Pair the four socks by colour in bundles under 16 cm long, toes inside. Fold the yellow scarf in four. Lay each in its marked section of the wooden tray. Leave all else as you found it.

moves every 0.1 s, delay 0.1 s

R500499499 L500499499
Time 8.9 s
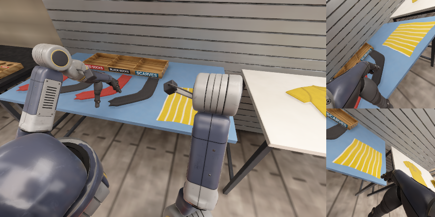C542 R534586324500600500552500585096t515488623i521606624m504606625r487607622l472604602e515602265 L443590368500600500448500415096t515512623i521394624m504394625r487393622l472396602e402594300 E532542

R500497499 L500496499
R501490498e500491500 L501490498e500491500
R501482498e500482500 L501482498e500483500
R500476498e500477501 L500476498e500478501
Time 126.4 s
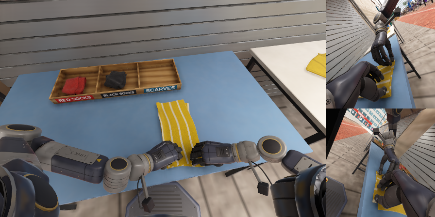C555 R535639285466594503406466508018t515532625i521564625m504564625r487565622l472567609e623577229 L510639288530594518419535453019t515470624i521436625m504435625r488435621l472433609e397594288 E500555

L499500499
Rt500492501
R500502499 L500499499t500503500
R500498500t500491501 L500496500
R500492501 L499491501
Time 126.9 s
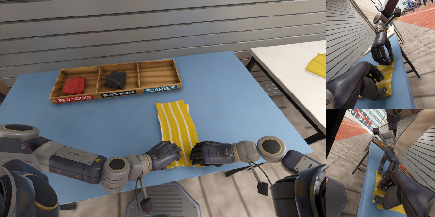C555 R535639285466594503406466508019t515530624i521564625m504564625r487565622l472567609e623577229 L509639288530594517419535453020t515470624i521436625m504435625r488435621l472433609e397594287 E500555

R499486503 L499486502t500501500
R498483504t500502500 L499485502t500499500
R499488503t500505499e500500500 L499490502
Rt500506499e496509494 L500496500500500500500
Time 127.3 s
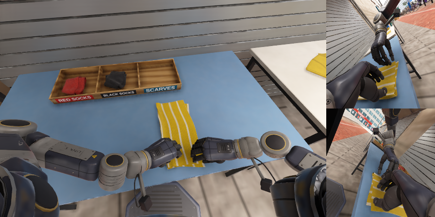C555 R534634287466594503406466508025t515524625i521564625m504564625r487565622l472567609e624575230 L509633289530594517419535453021t515472624i521436625m504435625r488435621l472433609e396591290 E500555

R500499500t500501500i500503500m500503500r500503500l500503500e493516491 L500499499t500502500i500497500m500497500r500497500l500497500
R499491505500503499500t500491500i500511500m500511500r500510500l500511500e499502500 L499492503499498501500t500511500i500488500m500489500r500489500l500488500
R497482511499506498500t500484500i500516500m500514500r500513500l500516500e507487512 L498483509498496502500t500516500i500483500m500485500r500487500l500486500e505487515
R495481518498511496500m500514500r500511500e509481521 L497480515497493503500m500487500r500488500l501489500e508484518
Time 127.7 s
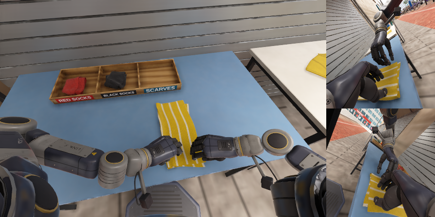C555 R534631289467594503406467511032t515523625i521571626m504570626r487571622l472573609e623578229 L509631291529594517420533451033t515477625i521429625m504429625r488429622l472426610e397590291 E500555

R494484523497514495500r500509500 L496483519496491504500r500492500l500493500
R493490525497516494500t500497500r500505500 L495488521496490505500
R492496527497517494500i500501500e507478540 L495494524496490505500
R492500528497516495500e503481543 L495500526495490504500
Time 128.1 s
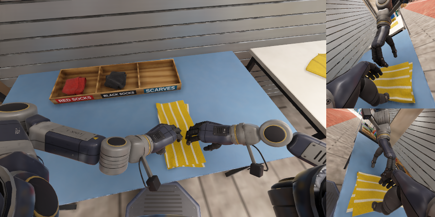C555 R532626299476597505408476532054t515512624i521581625m504581626r487582622l472583609e627569241 L507625299520597514425525438053t515487624i521419625m504419625r488419622l472417609e400583298 E500555

R492503528497516495500e500483544 L495504526495490504500
R493505527497516494500e495494542 L495506524496490505500
R493506526497517495500e493513533 L495507522496490505500
R494507523497517495500 L496507520496490505500
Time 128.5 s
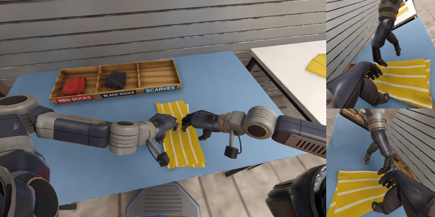C555 R529627312486599504417486554054t515512625i521581626m504582626r487582622l472583609e627562260 L504627310512599509434514426054t515488624i521418625m504419625r488419622l472416609e403580302 E500555

R495508520498517494500 L497508517496490505500
R495508517498517494500 L497508514496490504500
R496508514497517494500 L497508511495490504500e512500507
R497507511497514495500 L498507509496491504500
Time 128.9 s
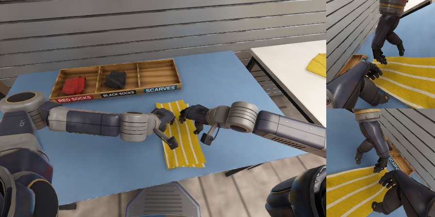C555 R527631321495600502433495574054t515512625i521581626m504582626r487582622l472583609e622575271 L503630317504600503446505416054t515488624i521418625m504419625r488419622l472416609e407580305 E500555

R497505508499510497500 L499506507498494503500
R498503504500506498500 L499504502499497502500
hold
L500499499
